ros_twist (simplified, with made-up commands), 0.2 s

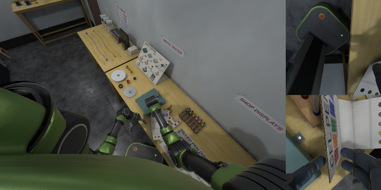R 441 13 122, -22 -25 -94, -90 -31 30, 24, tips 0 -21 146, 12 20 147, -12 20 147. L 307 118 67, -28 -24 -93, 64 -76 0, 126, tips 0 75 145, 12 -74 147, -12 -74 147. Base. Camera 96 18 1020, 48 13 -87, 26 -97 0

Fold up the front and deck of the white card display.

right_twist: {linear: {x: 0.001, y: 0.002, z: -0.001}, angular: {x: 0.00, y: 0.00, z: 0.00}}
right_gripper: {position: 0.015}
right_thumb: {thumb_x: 0.000, thumb_y: 0.020, thumb_z: 0.002}
right_index: {index_x: 0.000, index_y: -0.024, index_z: 0.002}
right_middle: {middle_x: 0.000, middle_y: -0.027, middle_z: -0.001}
left_twist: {linear: {x: 0.000, y: 0.000, z: 0.000}, angular: {x: 0.00, y: 0.00, z: 0.00}}
left_gripper: {position: 0.126}
left_thumb: {thumb_x: 0.000, thumb_y: 0.000, thumb_z: 0.000}
left_index: {index_x: 0.000, index_y: 0.000, index_z: 0.000}
left_middle: {middle_x: 0.000, middle_y: 0.000, middle_z: 0.000}
cmd_vel: {linear: {x: 0.000, y: 0.000}, angular: {z: 0.00}}
